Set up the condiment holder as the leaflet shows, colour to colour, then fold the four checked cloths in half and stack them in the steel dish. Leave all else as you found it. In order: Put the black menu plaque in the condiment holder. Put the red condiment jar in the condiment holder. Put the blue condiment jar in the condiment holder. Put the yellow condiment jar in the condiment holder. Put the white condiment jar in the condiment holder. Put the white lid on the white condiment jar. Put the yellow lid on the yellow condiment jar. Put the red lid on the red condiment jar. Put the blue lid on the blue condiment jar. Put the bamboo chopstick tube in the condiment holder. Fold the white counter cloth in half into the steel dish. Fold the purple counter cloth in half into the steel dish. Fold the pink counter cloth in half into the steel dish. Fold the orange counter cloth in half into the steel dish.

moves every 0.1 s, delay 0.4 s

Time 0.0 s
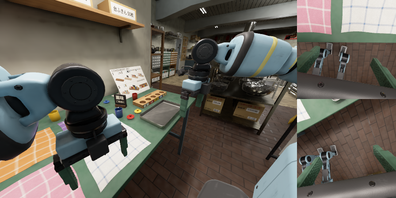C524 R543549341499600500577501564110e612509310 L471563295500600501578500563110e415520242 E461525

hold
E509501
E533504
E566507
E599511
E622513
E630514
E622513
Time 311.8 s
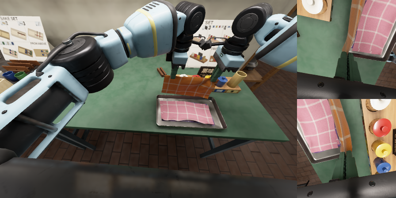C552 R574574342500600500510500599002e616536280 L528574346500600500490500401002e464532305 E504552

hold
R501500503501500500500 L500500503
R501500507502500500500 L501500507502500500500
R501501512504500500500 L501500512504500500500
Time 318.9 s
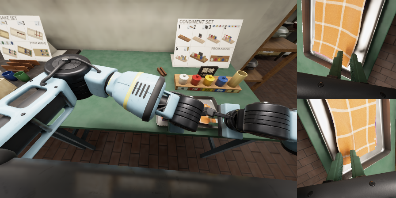C552 R571602305504590543509457590017e638548249 L526602310505590543491543410017e450543309 E504552

R501476514488499501500 L501475513489499501500
R501477514489499501500 L501477512489499501500
R501481511491499501500 L501481509491499501500
R501486508493500500500 L501486507494499501500
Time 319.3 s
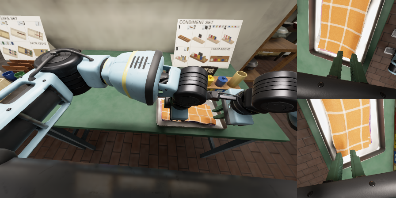C552 R571590307503597526509474596017e636543255 L526591312503597526491526404017e448539309 E504552

R501493504 L500492503497500501500
L500498501499500500500
hold
hold
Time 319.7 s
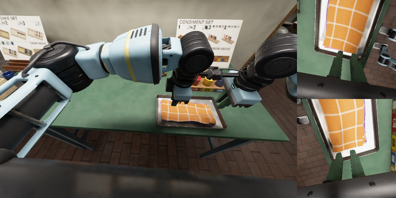C552 R572581313500600510508490599017e632539262 L526581317501600510492510401017e449536309 E504552

R504499497500500500506 L492499498500500500506
R509497493499500500517 L482497496499500500517
R515494489 L472495493
R520493486499500500512 L465493491499500500512e465495502
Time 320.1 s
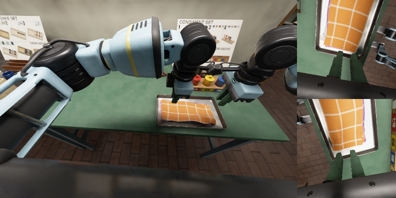C552 R572579314501600507508493599017e631538264 L526579317501600507492507401017e449536309 E504552

R522493485 L462493490e464496501
R521493485499500500511e511497478 L461493490499500501512e462497499
R521493485498500500500e510495477 L461493491498500501500e462494497
R521492485498500500512 L461492491498500500511e462487494
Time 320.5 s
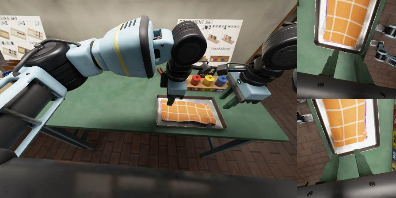C552 R574578312501600506508494600034e633538260 L521578316501600506492506400034e443536310 E504552

R521494484 L461493490e461490492
R521493485499500500512 L461493490498500501512e464495491
R522492485499500500500 L462492491e463495489
R522494485498500500511 L462494491498500500512
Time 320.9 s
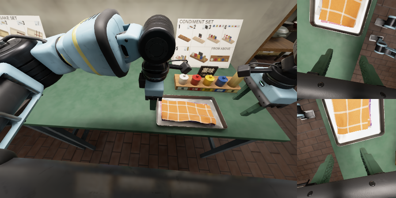C552 R585574305500600505508495600057e638536250 L503574312501600505492505400058e426533309 E504552

R521493485 L462492491
R521493485498500499512 L461494490498500501511
R522492485 L461493490
R521493486499500500506 L463493491499500501506
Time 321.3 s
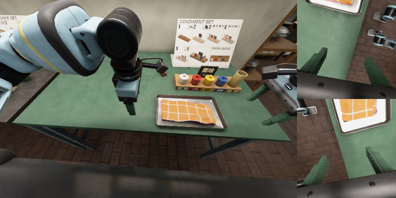C552 R594571298500600503508497600081e642536240 L486571308500600503492503400081e409530305 E504552

R517495488499500500500 L470494493499500500500
R512496491 L478496494
R506498496 L488498497
hold
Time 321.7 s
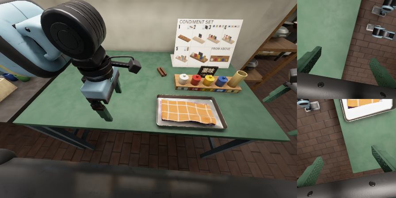C552 R603568291500600501508499600104e644536230 L469568304500600501492501400104e394530298 E504552

hold
R500500500
hold
hold
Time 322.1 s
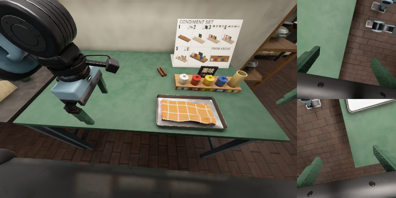C552 R608566287500600501507500600110e645536225 L459566301501600501492501400110e385531292 E504552

hold
hold
hold
hold
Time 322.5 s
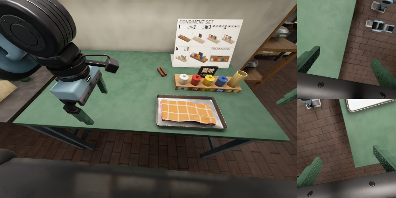C552 R608566287500600500508500600110e645536225 L459566301500600500492500400110e385531292 E504552

hold
hold
hold
hold
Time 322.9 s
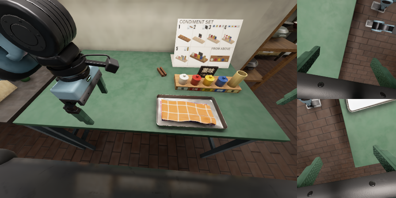C552 R608566287500600500508500600110e645536225 L459566301500600500492500400110e385531292 E504552

hold
hold
hold
hold
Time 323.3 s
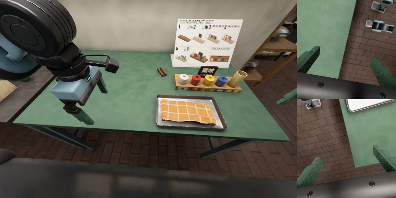C552 R608566287500600500508500600110e645536225 L459566301500600500492500400110e385531292 E504552

done
